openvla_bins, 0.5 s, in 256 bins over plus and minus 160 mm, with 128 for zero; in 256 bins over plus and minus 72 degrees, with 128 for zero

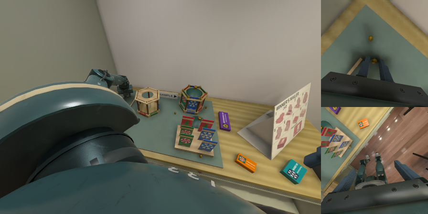R 307 123 154, 0 72 69, 67 52 -54, 110. L -280 -94 912, -9 42 90, 97 -16 17, 27. Base. Head 48 44. Camera 593, 0 -72 -69

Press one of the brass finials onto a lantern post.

128 128 128 128 128 128 255 128 129 129 128 128 128 1 128 128 128 128 128
